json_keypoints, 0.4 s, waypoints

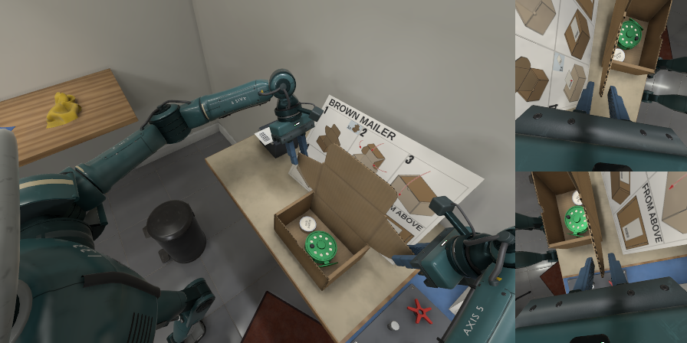R 611 -212 998, 0 41 -91, 100 2 0, 26. L 610 127 1002, 2 -41 -91, -100 -1 -1, 26. Base. Camera 279 -202 1502, 32 55 -77, 83 -55 -5
{"right": {"points": [611.3, -260.6, 1107.7, 587.7, -211.9, 998.1, 634.0, -211.2, 998.3]}, "left": {"points": [607.5, 175.9, 1111.3, 586.4, 126.2, 1001.6, 632.8, 126.8, 1002.2]}, "base": [0.0, 0.0, 0.000]}

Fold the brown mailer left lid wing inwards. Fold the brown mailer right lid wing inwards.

{"right": {"points": [611.1, -261.6, 1107.3, 600.6, -211.8, 998.1, 621.0, -211.5, 998.2]}, "left": {"points": [607.3, 176.2, 1111.4, 599.3, 126.6, 1002.0, 619.7, 126.8, 1002.3]}, "base": [-0.1, 0.0, 0.000]}
